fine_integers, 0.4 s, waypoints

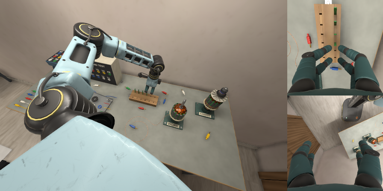R 273 -387 590, 0 0 -100, 0 100 0, 112, tips 19 -66 131, 19 66 131, -19 66 131, -19 -66 131. L 464 317 90, -5 11 -99, 91 42 0, 14, tips 18 15 131, 19 -16 131, -19 -15 131, -19 15 131. Base. Head 42 54. Camera 107 50 645, 43 39 -81, 67 -74 0
27273,-38715,58951,24,-31404,-29,11170,1859,-6584,13116,1857,6568,13122,-1857,6569,13122,-1857,-6569,13122,46378,31725,9035,-16412,-25557,-991,1397,1850,1460,13119,1857,-1557,13101,-1857,-1471,13077,-1857,1457,13079,0,0,0,7354,9427

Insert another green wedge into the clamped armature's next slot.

27277,-38774,58940,22,-31404,-41,11170,1859,-6583,13116,1857,6567,13122,-1857,6567,13122,-1857,-6567,13122,46405,31858,7153,-16344,-25625,-956,1417,1850,1426,13125,1857,-1583,13105,-1857,-1481,13072,-1857,1466,13074,-4,-9,0,7328,9419
